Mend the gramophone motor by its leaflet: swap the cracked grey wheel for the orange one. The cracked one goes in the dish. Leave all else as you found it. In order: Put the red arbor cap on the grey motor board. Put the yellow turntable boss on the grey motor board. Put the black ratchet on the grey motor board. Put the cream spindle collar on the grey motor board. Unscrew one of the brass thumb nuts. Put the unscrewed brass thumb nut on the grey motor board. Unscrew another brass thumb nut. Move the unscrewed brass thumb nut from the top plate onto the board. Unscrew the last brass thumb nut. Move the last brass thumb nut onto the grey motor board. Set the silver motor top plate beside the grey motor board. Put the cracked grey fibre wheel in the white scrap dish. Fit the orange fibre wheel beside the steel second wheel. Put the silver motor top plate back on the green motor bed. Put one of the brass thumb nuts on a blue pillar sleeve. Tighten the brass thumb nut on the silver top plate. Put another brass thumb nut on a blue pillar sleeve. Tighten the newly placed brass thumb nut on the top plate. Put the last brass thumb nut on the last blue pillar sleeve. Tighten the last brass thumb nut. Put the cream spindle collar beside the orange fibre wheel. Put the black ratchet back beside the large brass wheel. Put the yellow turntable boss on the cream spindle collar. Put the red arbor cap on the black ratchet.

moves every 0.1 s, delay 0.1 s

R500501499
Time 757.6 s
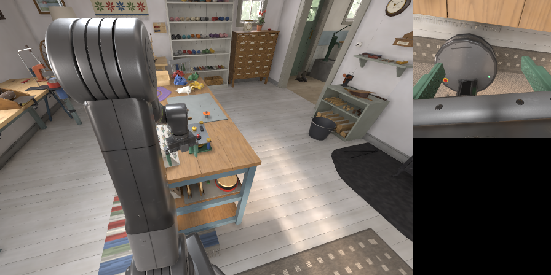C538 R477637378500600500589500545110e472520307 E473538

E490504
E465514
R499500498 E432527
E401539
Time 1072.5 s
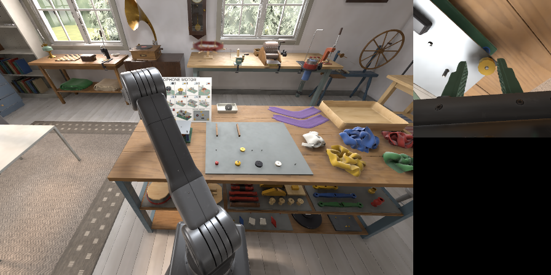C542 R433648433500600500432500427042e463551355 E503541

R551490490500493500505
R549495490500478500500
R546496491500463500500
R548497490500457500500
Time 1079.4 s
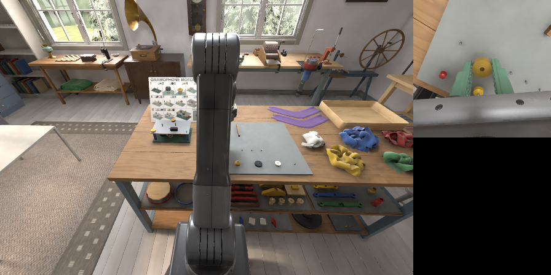C542 R524642419500600499568500573027e506532345 E503541

R473495507501454501500
R471496507501454501500
R470496507500454500500
R468497508500454500500
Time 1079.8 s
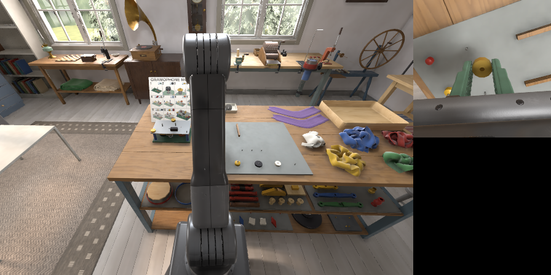C542 R512641423500600500507500600027e501532346 E503541

R467497508500454500500
R466498508500454500500
R464497509501454501500
R462498510500454501500
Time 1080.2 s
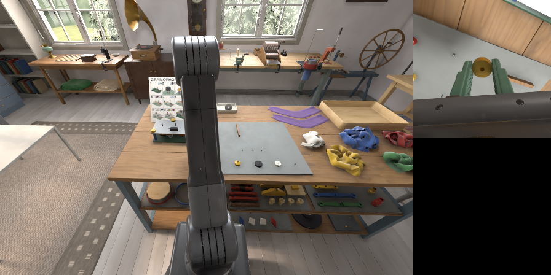C542 R498640427500600500442501582027e494534347 E503541

R461499510500454500500
R461500510500455500500
R463499509501457501500
R472499507501466501500
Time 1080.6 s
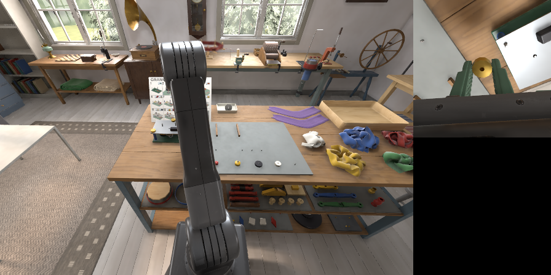C542 R481640431501600500404501528027e486538350 E503541

R482499504500477500500
R491499501500489500500
R498499500500496501500
hold
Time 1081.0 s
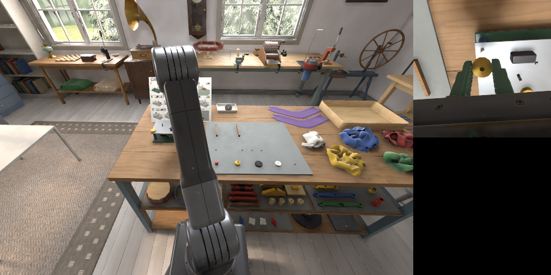C542 R474640433500600500400500499027e484539351 E503541

hold
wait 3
R502499499
hold
hold
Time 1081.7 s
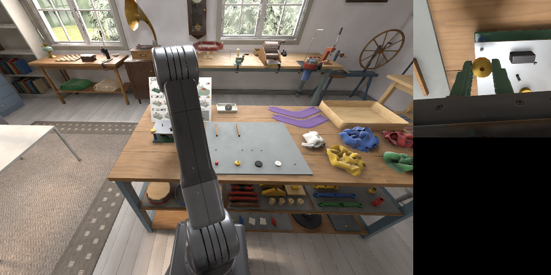C542 R475640433500600500400500498027e484539351 E503541

hold
R500505499
R500513499
R501522499
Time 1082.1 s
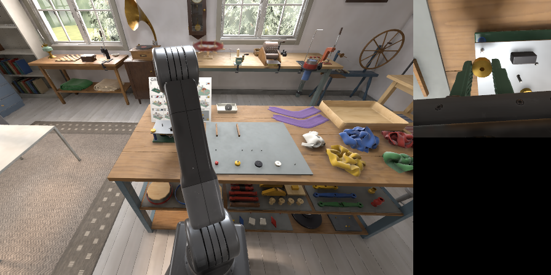C542 R475643433500600500400500498027e484540352 E503541

R501525499
R501521498
R500513498
R500508499
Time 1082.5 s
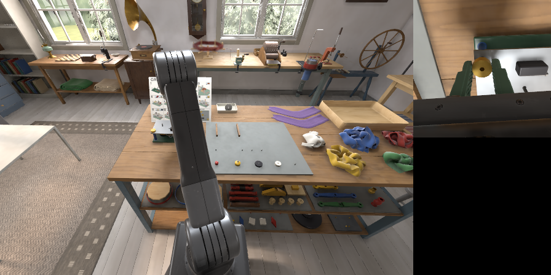C542 R475651433500600500400500498027e483543355 E503541

R501506499
R501503499
hold
hold
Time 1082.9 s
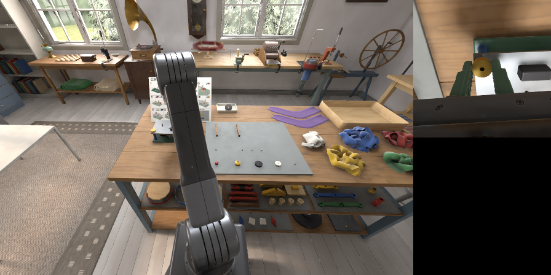C542 R475653433500600500400500498027e483543356 E503541

R500502500
R500504500500502499500
R501503499500512499500
R501500499500526500500
R501500499500542500500
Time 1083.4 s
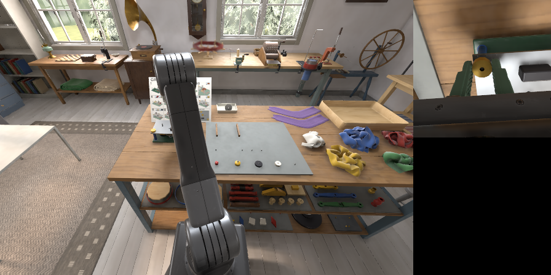C542 R475654433500600500401500511027e482544357 E503541

R501500499500553500500
R501501499500559500500
R501501499500560500500
R501500499500560500500
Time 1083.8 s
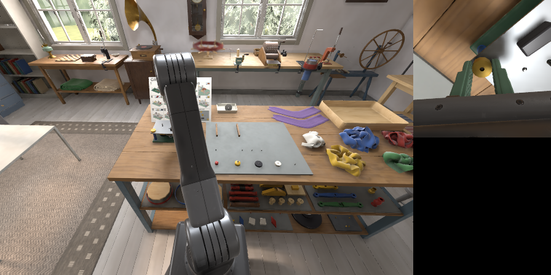C542 R475654433500600500437500578027e483544357 E503541

R501500499500560500500
R501500499500560500500
R501500499500560500500
R501500499500560500500
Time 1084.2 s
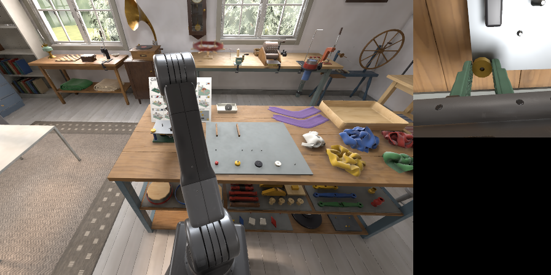C542 R475655433500600500520500598027e483544357 E503541

R501501499500560500500
R501501499500560500500
R501501500500560500500
R501501500500560500500
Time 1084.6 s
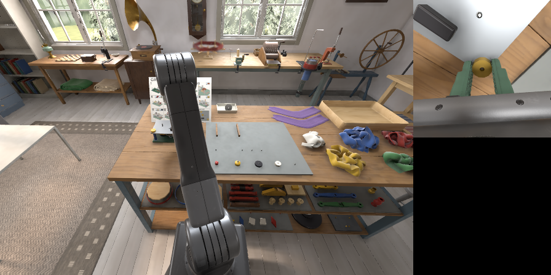C542 R475655433500600500589500546027e483544357 E503541

R501500500500560500500
R501500500500560500500
R501500500500560500500
R501501500500560500500
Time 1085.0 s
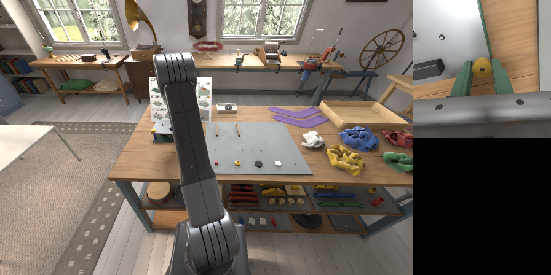C542 R475655433500600500592500460027e483544357 E503541

R501501500500560500500
R501500499500560500500
R501500499500560500500
R501500499500560500500
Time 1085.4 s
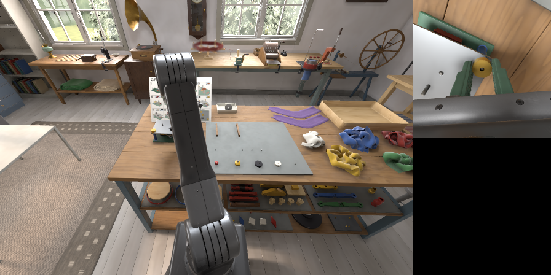C542 R475655433500600500527500404027e482544357 E503541

R501500499500560500500
R501500499500560500500
R501501499500558500500
R501500499500547500500
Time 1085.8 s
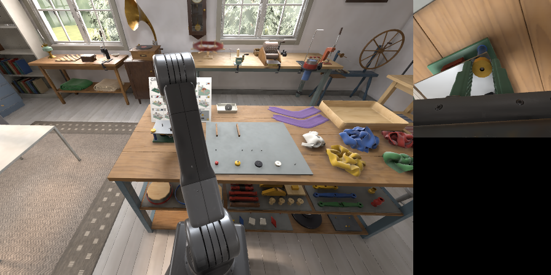C542 R475655433500600500443500418027e482544357 E503541

R501500499500534500500
R501500499500519500500
hold
hold
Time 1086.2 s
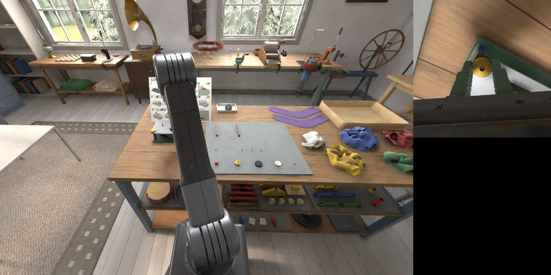C542 R475655433500600500414500449027e482544357 E503541

hold
R501501499500500500515
R501501499500500500508
hold
hold
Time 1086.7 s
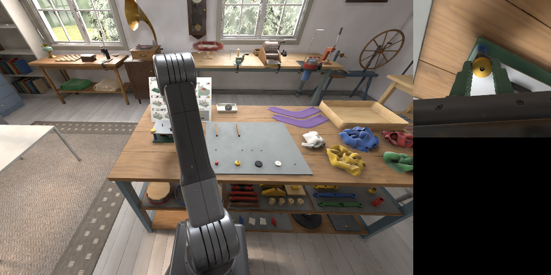C542 R475655433500600500414500449042e482544357 E503541

hold
hold
R500498499500493500500
R500499499500482500500
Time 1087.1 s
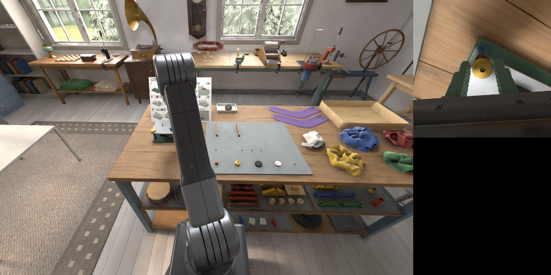C542 R475655433500600500415500448035e482544357 E503541

R501499500500468500500
R501499499500454500500
R501499499500446501500
R500499499500443501500
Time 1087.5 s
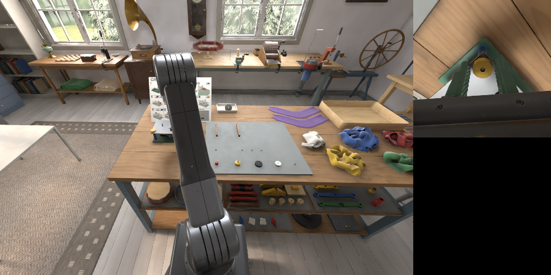C542 R475655433500600500454500411035e482544357 E503541

R500499499500443500500
R500499499500443500500
R501499499500443500500
R501499499500443500500
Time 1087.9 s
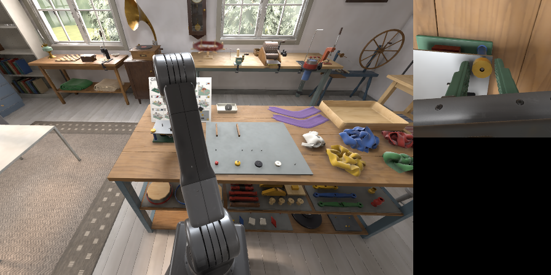C542 R475655433500600500535500406035e482544357 E503541

R501499499500443500500
R500499499500443501500
R501499499500443501500
R501499499500443500500
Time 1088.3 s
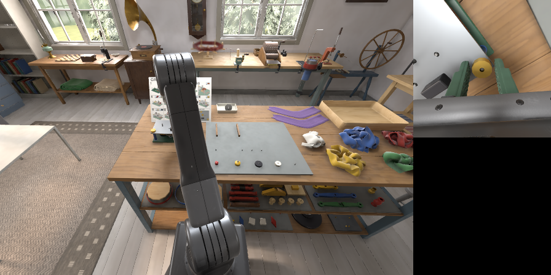C542 R475655433500600500593500464035e483544357 E503541

R501499499500443500500
R500499499500442500500
R501499499500442500500
R500499499500443500500
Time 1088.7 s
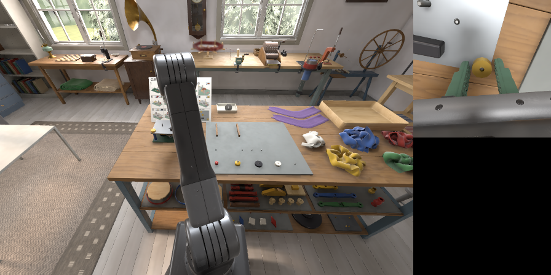C542 R475655433500600500588500547035e483544357 E503541

R500499499500443500500
R500499499501443500500
R501499499501443500500
R501499499500443500500
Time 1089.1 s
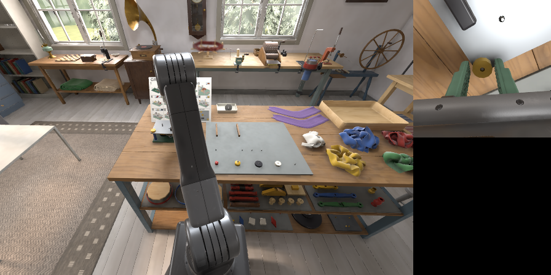C542 R475655433500600500524500597035e482544356 E503541

R501499499500443500500
R501499499500443500500
R501499499500449500500
R500499499500460500500
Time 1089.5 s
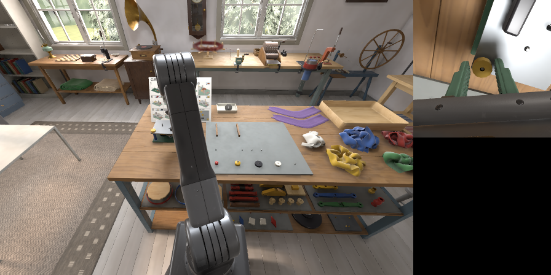C542 R475655433500600500444500583035e482544357 E503541

R500499499500475500465
R500499499500489500500
hold
hold
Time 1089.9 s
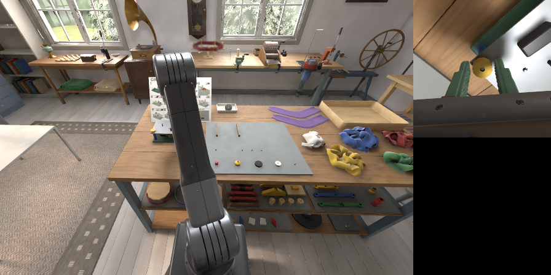C542 R475655433500600500421501562027e482544357 E503541

hold
hold
R501500499500506500500
R501500499500517500500
R501500499500532500500
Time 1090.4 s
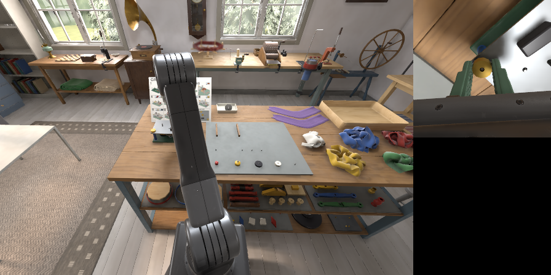C542 R475655433500600500425500567026e482544357 E503541

R501500499500546500500
R501500499500554500500
R501500499500557500500
R501500499500557500500
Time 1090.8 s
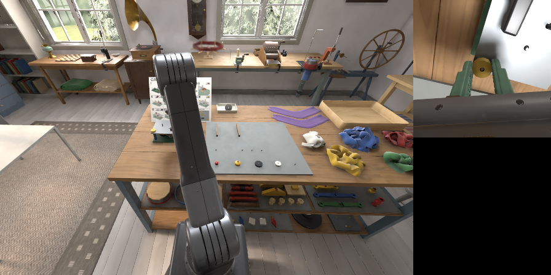C542 R475655433500600500485500599026e483544357 E503541

R501500499500557500500
R501500499500557500500
R501500499500558500500
R501500499500558500500
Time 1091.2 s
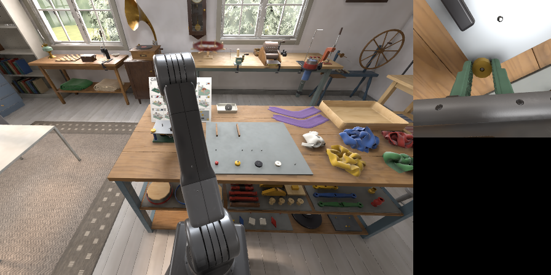C542 R475655433500600500564500577026e483544357 E503541

R501500499500557500500
R501500499500557500500
R501500499500557500500
R501500498500557500500
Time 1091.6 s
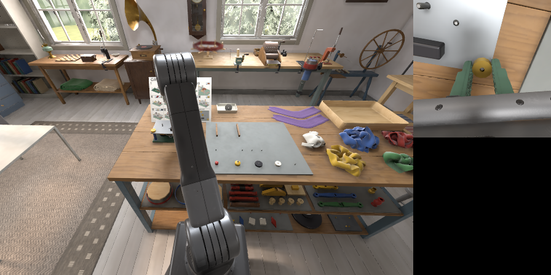C542 R475655433500600500600500503026e483544357 E503541

R501500498500557500500
R501500499500557500500
R501500499500557500500
R501500499500557500500
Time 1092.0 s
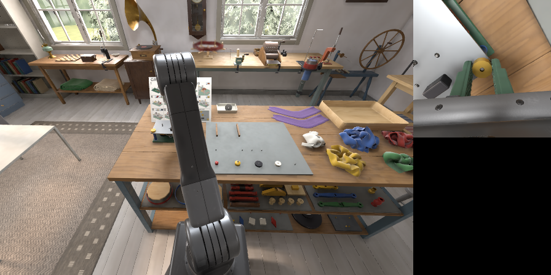C542 R475655433500600500569500427026e483544357 E503541

R500500499500558500500
R500500499500558500500
R500500499500557500500
R500500499500557500500
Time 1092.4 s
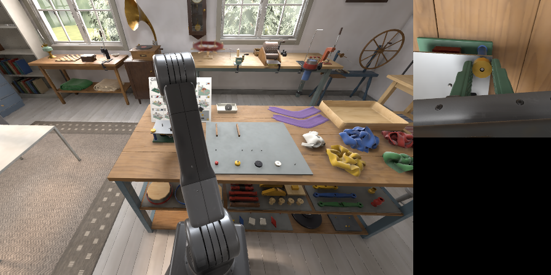C542 R475655433500600500491500400026e482544357 E503541

R500500499500557500500
R501500499500551500500
R501500499500540500500
R501500499500525500500
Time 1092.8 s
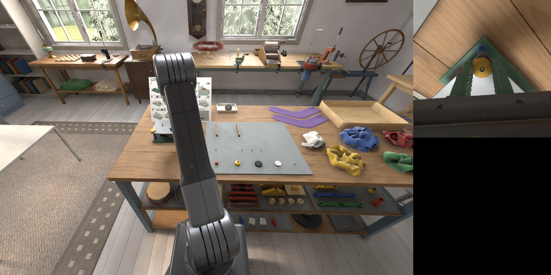C542 R475655433500600500424500435026e482544357 E503541

R501500499500511500500
hold
hold
R500500499500500500515
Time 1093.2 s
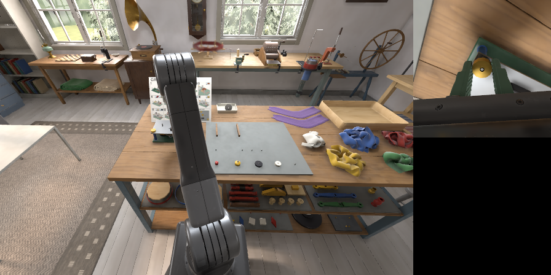C542 R475655433500600500414500448026e482544357 E503541

R500500499500500500509
hold
R501499499
hold
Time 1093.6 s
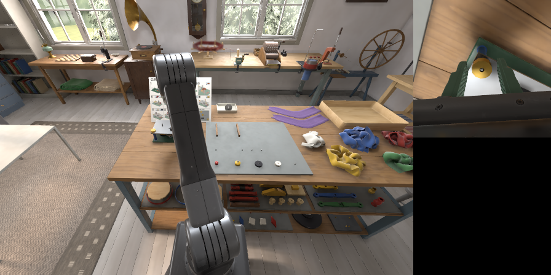C542 R475655433500600500414500449035e482544357 E503541

hold
R500499500500498500500
R500499500500488500500
R500499499500475500500
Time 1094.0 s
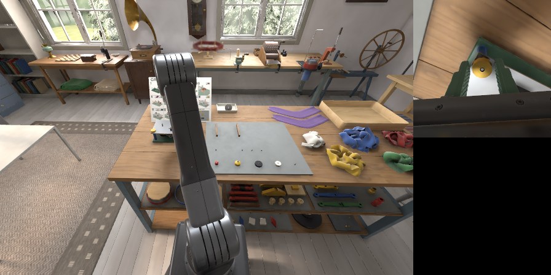C542 R475655433500600500418500443035e482544357 E503541

R501499499500460500500
R501499499500449501500
R501499499500444501500
R501499499500443500500
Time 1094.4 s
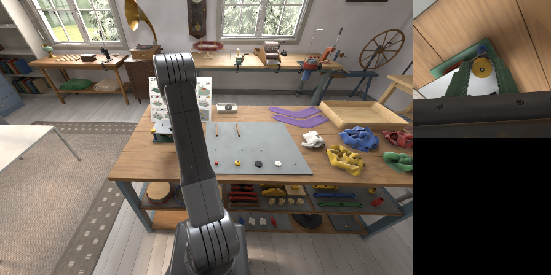C542 R475655433500600500474500404035e482544357 E503541

R500499499500443500500
R500499499500443500500
R501499499500443500500
R501499499500443500500
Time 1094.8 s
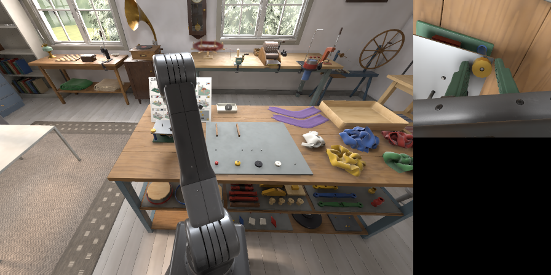C542 R475655433500600500555500416035e482544357 E503541

R501500499500443501500
R500500499500442501500
R501499499500442500500
R501499499500443500500
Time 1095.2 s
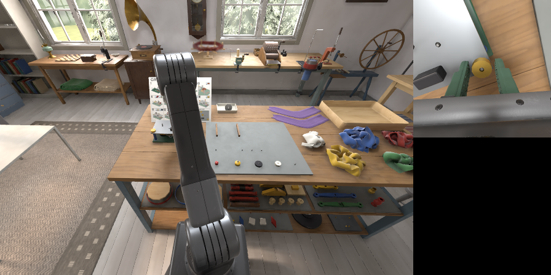C542 R475655433500600500599500486035e483544357 E503541

R500499499500443500500
R500499499500443500500
R500499499500443500500
R501499500500443500500
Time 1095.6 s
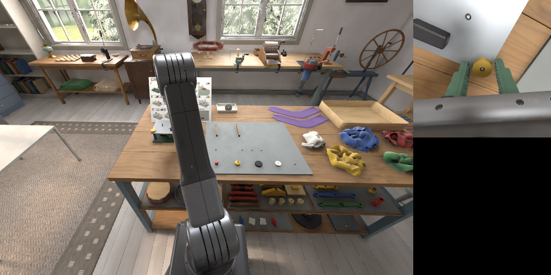C542 R475655433500600500576500565035e482544357 E503541

R501499500501442500500
R501499499501442500500
R501499498500443500500
R500499499500443500500
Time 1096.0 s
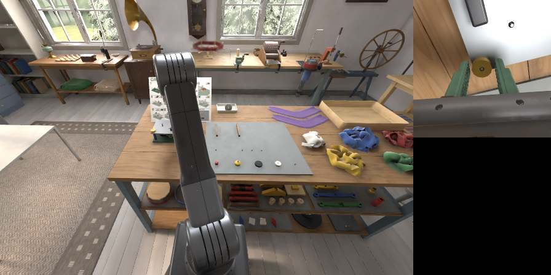C542 R475655433500600500502500600035e482544357 E503541

R500500499500443500500
R501499499500445500500
R501499499500454500500
R501499500500467500465
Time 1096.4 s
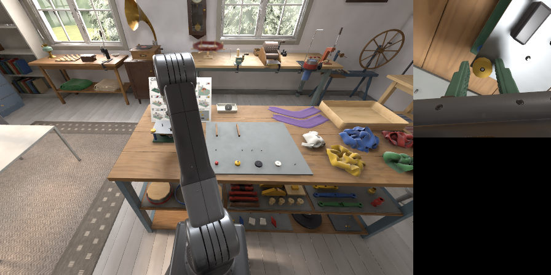C542 R475655433500600500431500572035e482544357 E503541

R500499499500482500500
hold
hold
R501499499
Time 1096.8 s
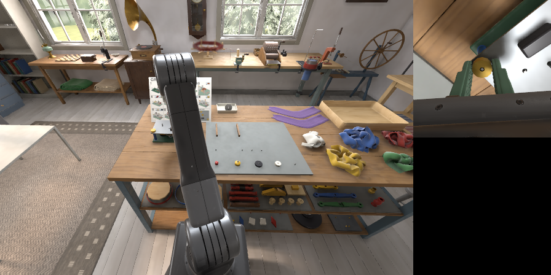C542 R475655433500600500420501560027e482544357 E503541

hold
R501499499500502500500
R501499499500512500500
R501499499500525500500
R501499499500539500500
